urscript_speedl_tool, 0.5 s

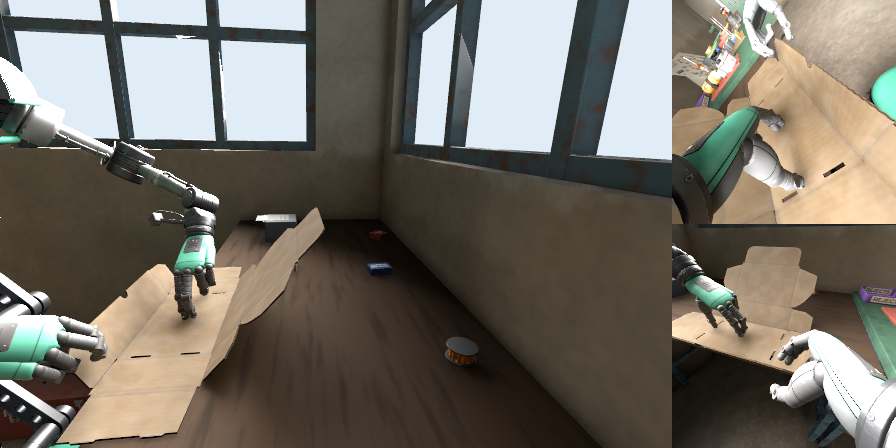R -377 312 417, 4 79 61, 98 -16 14, 39, tips 15 20 124, 24 74 125, 6 74 126, -10 40 66, -22 39 60. L -294 344 641, 12 99 1, -7 0 100, 85, tips 15 3 125, 21 -99 125, 6 -96 125, -10 -40 65, -21 -39 58. Base. Camera 360, 0 25 97, 100 -2 0

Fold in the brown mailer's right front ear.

speedl(in_tool([0.001, 0.089, -0.014, 0.13, 0.05, -0.11]), a=5) # right
rq_move(152) # right
set_thumb([0.000, 0.000, 0.000]) # right
set_index([0.000, 0.000, 0.000]) # right
set_middle([0.000, 0.000, 0.000]) # right
set_ring([0.000, 0.000, 0.000]) # right
set_little([0.000, 0.000, 0.000]) # right
speedl(in_tool([0.000, 0.000, 0.000, 0.00, 0.00, 0.00]), a=5) # left
rq_move(33) # left
set_thumb([0.000, 0.000, 0.000]) # left
set_index([0.000, 0.000, 0.000]) # left
set_middle([0.000, 0.000, 0.000]) # left
set_ring([0.000, 0.000, 0.000]) # left
set_little([0.000, 0.000, 0.000]) # left
set_base([0.000, 0.000, 0.000])
